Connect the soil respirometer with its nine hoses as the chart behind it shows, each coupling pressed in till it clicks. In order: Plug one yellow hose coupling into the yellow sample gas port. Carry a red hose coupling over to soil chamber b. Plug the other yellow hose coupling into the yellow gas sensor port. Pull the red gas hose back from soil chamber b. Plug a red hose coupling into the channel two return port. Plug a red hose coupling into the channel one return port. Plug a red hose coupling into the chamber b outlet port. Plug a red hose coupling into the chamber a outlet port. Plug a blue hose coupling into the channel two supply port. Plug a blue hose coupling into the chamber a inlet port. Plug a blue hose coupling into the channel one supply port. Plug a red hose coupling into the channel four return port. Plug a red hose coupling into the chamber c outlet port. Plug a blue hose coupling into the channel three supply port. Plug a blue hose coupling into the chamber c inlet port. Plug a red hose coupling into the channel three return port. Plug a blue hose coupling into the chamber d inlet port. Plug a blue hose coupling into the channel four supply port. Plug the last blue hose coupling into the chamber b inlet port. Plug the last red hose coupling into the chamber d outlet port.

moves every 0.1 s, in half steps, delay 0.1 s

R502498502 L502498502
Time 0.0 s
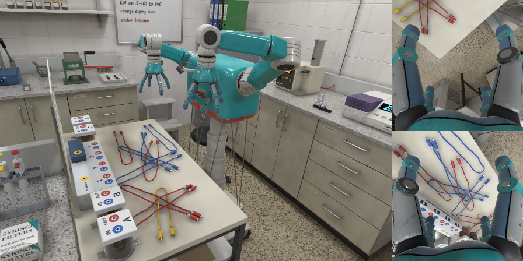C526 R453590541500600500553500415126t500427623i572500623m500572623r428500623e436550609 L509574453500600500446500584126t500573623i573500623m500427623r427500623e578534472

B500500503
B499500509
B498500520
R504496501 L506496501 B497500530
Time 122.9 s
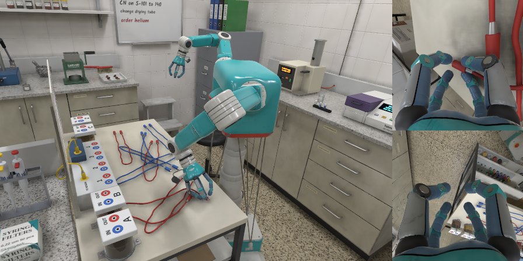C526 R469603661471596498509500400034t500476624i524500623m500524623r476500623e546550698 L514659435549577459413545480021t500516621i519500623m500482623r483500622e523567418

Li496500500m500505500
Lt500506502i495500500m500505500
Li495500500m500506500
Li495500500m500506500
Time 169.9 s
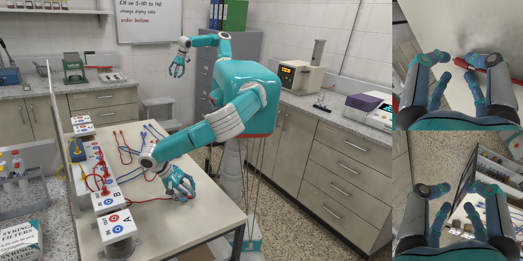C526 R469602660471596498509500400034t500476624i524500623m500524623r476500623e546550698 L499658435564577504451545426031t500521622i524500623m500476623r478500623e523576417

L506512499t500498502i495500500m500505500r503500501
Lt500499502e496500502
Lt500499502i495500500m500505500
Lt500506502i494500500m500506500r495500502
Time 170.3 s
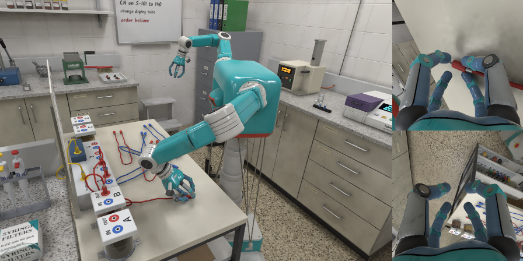C526 R469603660471596498509500400034t500476624i524500623m500524623r476500623e546551698 L499659435563577504450545426023t500516622i520500623m500480623r483500622e523576417

Li495500500m500506500
Li494500500m500506500
Li494500500m500506500
Li494500500m500506500
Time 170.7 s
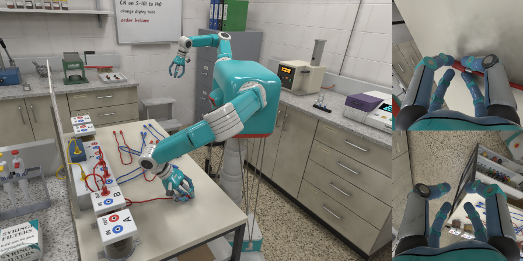C526 R469603660471596498509500400034t500476624i524500623m500524623r476500623e546551698 L499659435563577504450545426017t500516621i515500624m500486624r483500621e523576417

Li494500500m500506500
Li494500499m500506499
Li494500499m500501499
Lt500503502i497500499m500504498r498500501
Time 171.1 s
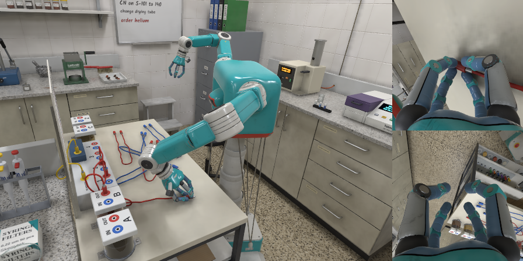C526 R469603660471596498509500400034t500476624i524500623m500524623r476500623e546551698 L499659435564577504450545426014t500517621i509500624m500490624r483500621e523576417

Lt500488495i478500485m500525484r518500491
Lt500476484i463500463m500539463r535500473
Lt500470476i458500448m500544448r540500461
Lt500473478i460500453m500542452r537500465
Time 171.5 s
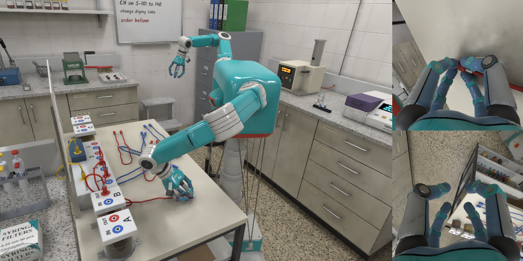C526 R469603661471596498509500400034t500476624i524500623m500524623r476500623e546551698 L499658435564576504451546426006t500513620i506500622m500493622r485500621e523576417

Lt500475480i462500456m500539455r538500464
Lt500475479m500539454r539500462
Li462500455m500540453r539500461
Lt500474478i462500454m500540452r540500460
Lt500473477i462500453m500540451r540500459
L502506498t500473476i461500451m500540449r540500457
L502494498
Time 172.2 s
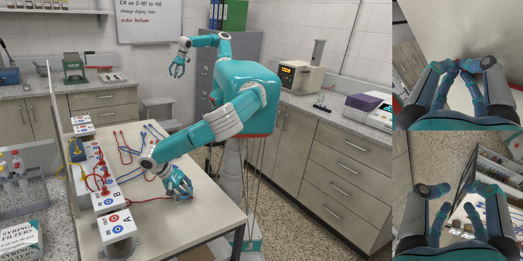C526 R469603661471596498509500400034t500476624i524500623m500524623r476500623e546551698 L499658435565576504451546426004t500512620i504500620m500494621r485500621e523576417

L502482498
L502472500
L502472502t500477482i465500461m500537459r537500466
Lt500482487i469500471m500533469r532500475
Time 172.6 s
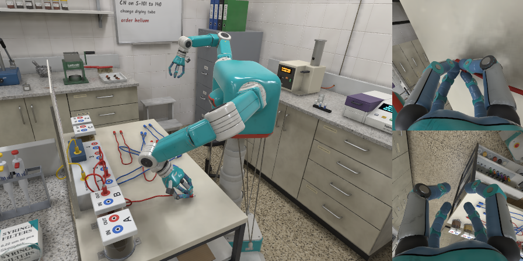C526 R469602660471596498509501400034t500476624i524500623m500524623r476500623e546551698 L499655434564577504451545426003t500512619i503500620m500495621r485500621e525574416

Lr532500474
hold
hold
hold
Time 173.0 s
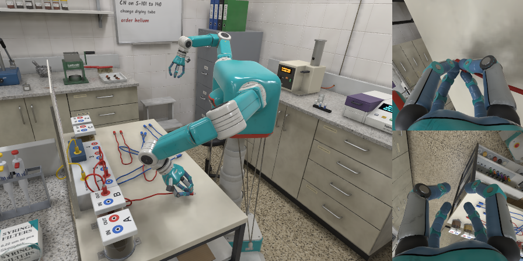C526 R469602660471596498509501400034t500476624i524500623m500524623r476500623e546551698 L499654435564577504451545426004t500512619i503500620m500495621r485500621e525573416

L500486500
L500472500
L502448500498500502500
L502430500497500506500
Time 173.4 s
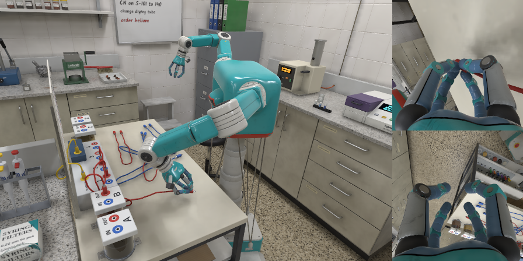C526 R469602660471596498509501400034t500476624i524500623m500524623r476500623e546551698 L499648434564577504450545426004t500512619i503500620m500495621r485500621e527571416

L500420500494498513500
L500420498491496521500
L495426493486494532500
L490436487483494538500
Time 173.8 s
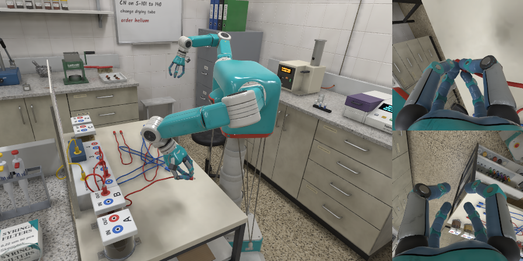C526 R469602660471596498509501400034t500476624i524500623m500524623r476500623e546551698 L498632434550587500446531422004t500512619i503500620m500495621r484500621e538562414

L485446480481494541500
L480452472483492542500
L474460467483492544500
L469468461483492544500
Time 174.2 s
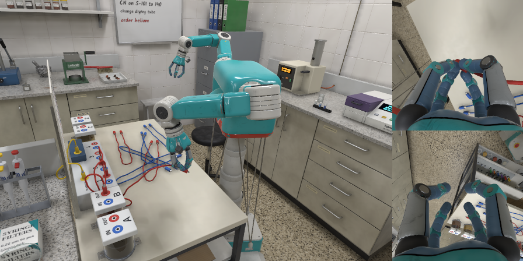C526 R469602660471596498509501400034t500476624i524500623m500524623r476500623e546551698 L493623428521597490445503416004t500512619i503500620m500495621r484500621e551557412

L460476451485492544500
L450480438485492544500
L436482421486492546500
L427482412486492546500t500480485i468500467m500535465r534500471
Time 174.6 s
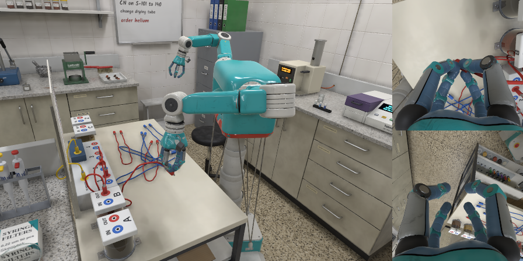C526 R469602660471596498509501400034t500476624i524500623m500524623r476500623e546551698 L481619415489597480454477414004t500512619i503500620m500495621r484500621e558556412

L429484414487492546500t500477482i465500461m500537459r537500466
L434486423490494548500t500474478i463500454m500539452r540500460
L444492434490494548500t500473476i462500451m500540449r541500457
L449500442489494544500
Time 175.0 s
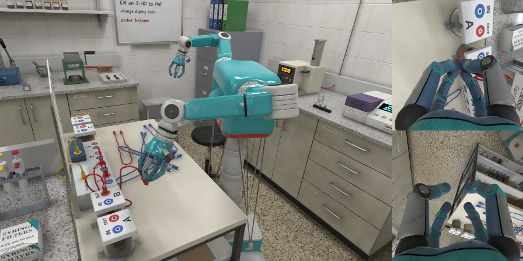C526 R469602660471596498509501400034t500476624i524500623m500524623r476500623e546551698 L466616398458586472470458414003t500512619i503500620m500495621r484500621e560557412

L451512450492496535500
L454520457495498527500
L457528465498498518500
L462534472t500475479i463500456m500539454r539500461e460508499
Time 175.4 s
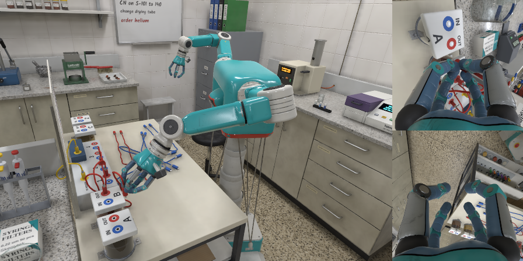C526 R469602660471596498509501400034t500476624i524500623m500524623r476500623e546551698 L455620389442575468482450416003t500512619i503500620m500495621r484500621e556559411

L471530479t500479485i467500466m500535464r535500470e460510499
L480518488498500502500t500482487i469500470m500533469r532500474e474508499
L493512495
L498502498m500533468
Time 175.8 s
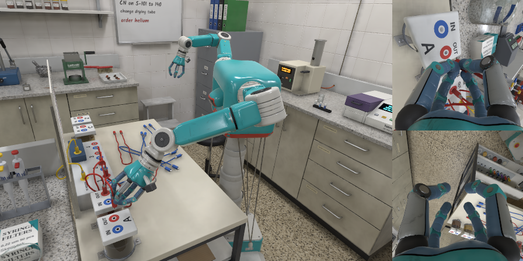C526 R469602660471596498509501400034t500476624i524500623m500524623r476500623e546550698 L450625386441574467483449416004t500512619i503500620m500495621r484500621e550560411

hold
hold
L504506498
L505514495
L505520493
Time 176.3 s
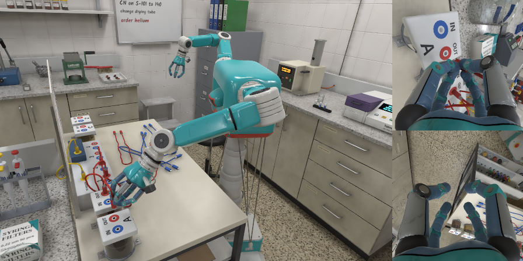C526 R469602660471596498509501400034t500476624i524500623m500524623r476500623e546550698 L450626385441574467483449416004t500512619i503500620m500495621r484500621e549561411

L503522492
L501518494
L498512498
L496508500
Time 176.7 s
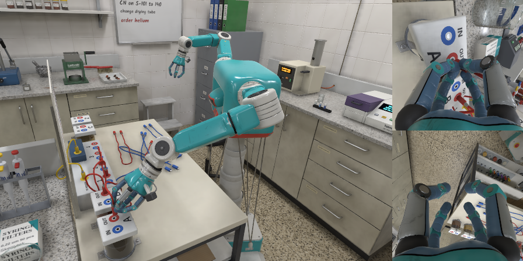C526 R469602660471596498509501400034t500476624i524500623m500524623r476500623e546550698 L450631384441574467483449416004t500512619i503500620m500495621r484500621e548562411

L494508503
L496508500502500500500
L500508498504500498500
L502518498506500497500t500478483i466500464m500536462r536500468
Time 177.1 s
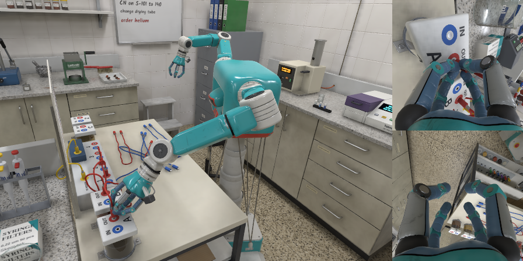C526 R469602660471596498509500400034t500476624i524500623m500524623r476500623e546550698 L449633384441574468483449415004t500512619i503500620m500495621r484500621e547563411

L502528498505500495500t500476480i464500458m500538456r539500463
L502536498505500495500t500473476i462500451m500540449r541500457
L502540498505500493500
L502536498505500495500
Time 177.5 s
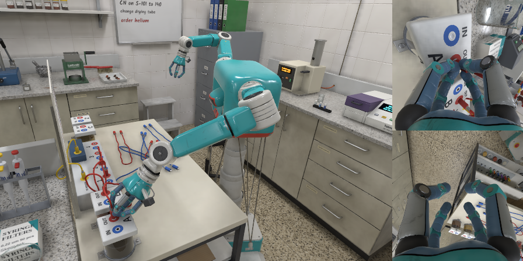C526 R469602661471596498509500400034t500476624i524500623m500524623r476500623e546550698 L449635384441575470483452414004t500512619i503500620m500495621r484500621e545564411

L502530498
L502522500499500494500
L502512502496500497500
L502506502494498499500
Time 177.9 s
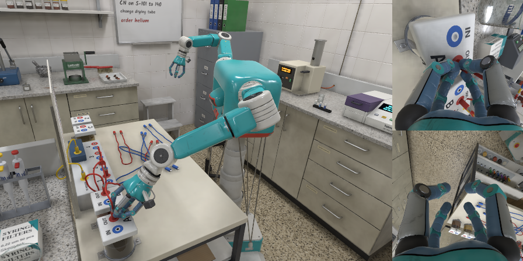C526 R469603661471596498509500400034t500476624i524500623m500524623r476500623e546550698 L449635384441575470483452414003t500512619i503500620m500495621r484500621e546564411

L502502502494500499500
hold
hold
L502498500
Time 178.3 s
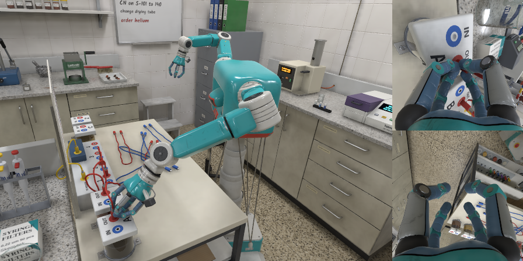C526 R469602660471596498509501400034t500476624i524500623m500524623r476500623e546550698 L449635384441574467483449416003t500512619i503500620m500495621r484500621e546564411

L502494500t500474477i463500453m500540451r541500458
Lt500481485i471500469m500532467r534500471
L502492500t500497498i496500493m500507492r513500492
Lt500510503i518500502m500484501r494500501
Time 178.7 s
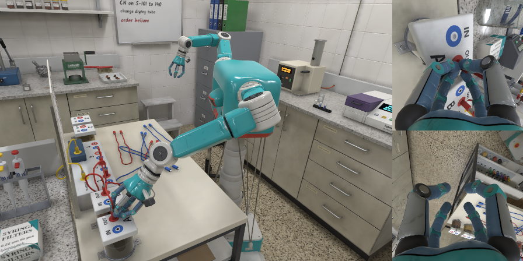C526 R469602660471596498509501400034t500476624i524500623m500524623r476500623e546550698 L449635384441574467482449416004t500512619i503500620m500495621r484500621e546564411

Lt500513504i520500503m500482502r491500502
Lt500514504r490500502
Lt500508502m500491502r492500502
Lt500501501m500494502r498500501
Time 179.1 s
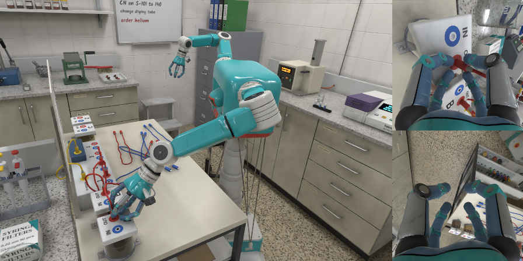C526 R469602660471596498509501400034t500476624i524500623m500524623r476500623e546550698 L450634384441574467483449416030t500525623i521500622m500481621r477500623e547564411

Lt500498500m500493502
L500500502i502500501
L502496502i503500501m500492503
L507488505i502500501m500492503
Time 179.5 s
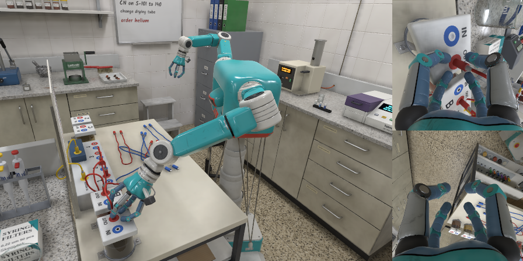C526 R469602660471596498509501400034t500476624i524500623m500524623r476500623e546550698 L450633384441574467483449416032t500524623i523500623m500479622r476500624e547563411

L515476510m500492503
L532454518i499500500m500495501
L548436526i499500500m500501499
L556426533m500504499
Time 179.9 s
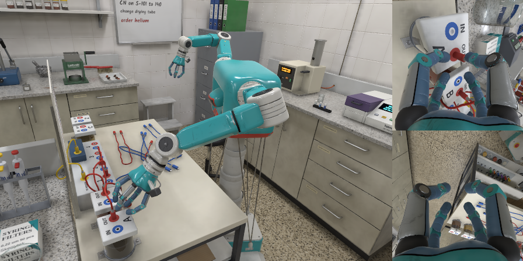C526 R469602660471596498509501400034t500476624i524500623m500524623r476500623e546550698 L456625388441574467483449416038t500524623i524500623m500472624r476500624e556559411

L557424541m500504499
L550436550500504498500
L538450560501508496500
L521466572501514492500
